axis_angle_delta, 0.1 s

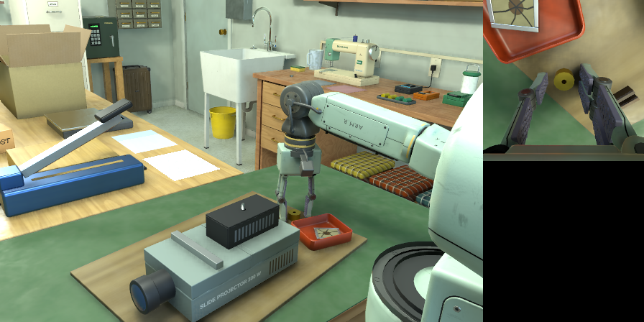R 635 -392 29, 0 1 -100, 69 72 0, 44. Base. Camera 173 327 471, 61 -71 -36, -75 -66 2

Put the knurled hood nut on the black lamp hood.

position: 0.0 0.1 0.0; gripper: 1.7
base: 0.0 0.0 0.0
